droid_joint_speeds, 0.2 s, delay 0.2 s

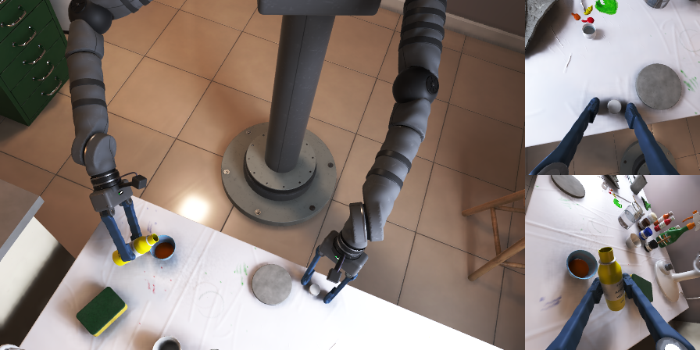R joints 27 64 -42 81 -96 29 -93, 644 -471 817, 74 28 -61, 67 -32 67, 36. L joints 64 -4 -62 30 -140 67 147, 738 -30 769, 30 -28 -91, -68 -73 0, 52. Camera 1005 -249 1837, -48 8 -88, 6 100 6

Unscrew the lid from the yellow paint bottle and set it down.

[0.00, 0.00, 0.00, 0.00, 0.00, 0.00, 0.00, 0.79, 0.00, 0.00, 0.00, 0.00, 0.00, 0.00, 0.00, 0.58]
